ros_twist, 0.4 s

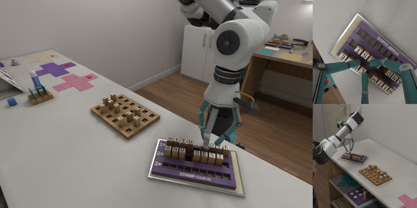R 557 118 92, 2 -1 -100, 56 -83 2, 27, tips 0 -20 199, 17 10 200, -17 10 200. Base. Camera 950 221 477, -66 -51 -56, -61 79 0

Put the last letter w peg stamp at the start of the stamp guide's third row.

twist: {linear: {x: -0.002, y: -0.219, z: 0.000}, angular: {x: -0.01, y: 0.01, z: 0.99}}
gripper: {position: 0.027}
thumb: {thumb_x: 0.000, thumb_y: 0.000, thumb_z: 0.000}
index: {index_x: 0.000, index_y: 0.000, index_z: 0.000}
middle: {middle_x: 0.000, middle_y: 0.000, middle_z: 0.000}
cmd_vel: {linear: {x: 0.000, y: 0.000}, angular: {z: 0.000}}
